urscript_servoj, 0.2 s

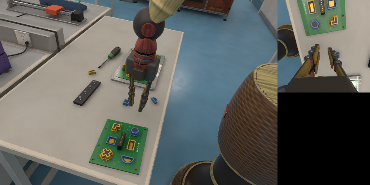R joints -22 20 35 98 1 26 -76, 508 199 66, 0 1 -100, 99 13 1, 26. Torso joints 261. Camera 335 660 531, 27 -71 -65, -90 -43 11
servoj([-0.3909, 0.3503, 0.6131, 1.7044, 0.0139, 0.4611, -1.3192])
rq_move(206)
set_torso([0.261])

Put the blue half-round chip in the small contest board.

servoj([-0.3320, 0.3095, 0.6364, 1.7606, -0.0030, 0.4301, -1.6773])
